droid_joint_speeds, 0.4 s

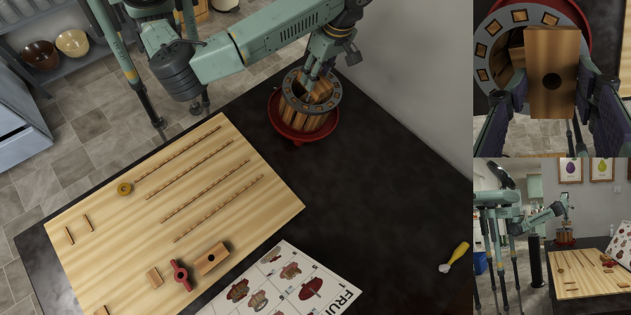R joints 11 111 -73 90 -68 106 83, 616 307 1015, 0 -1 -100, 5 -100 1, 45. Torso joints 589. Base. Camera 938 -102 1551, -36 19 -91, 46 89 0

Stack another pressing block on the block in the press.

[-0.17, 0.02, -0.02, -0.03, 0.00, 0.00, -0.10, 0.70, 0.000, 0.000, 0.000, 0.000]
